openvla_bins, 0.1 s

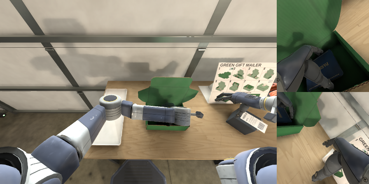R 491 84 534, -1 55 84, -47 -74 48, 96, tips 15 -12 123, 23 105 125, 6 107 125, -10 40 66, -21 39 61. L 196 149 623, 0 66 75, -3 75 -66, 96, tips 14 12 123, 24 -105 124, 6 -106 125, -10 -40 66, -22 -39 59. Base. Head 0 49. Camera 1400, 0 -66 -75

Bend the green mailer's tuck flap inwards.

128 128 128 128 128 128 209 128 133 128 128 124 128 128 124 128 128 128 128 128 128 128 128 123 123 128 128 128 255 128 128 128 128 128 128 128 128 128 128 128 128 128 128 128 128 128 128 128 128
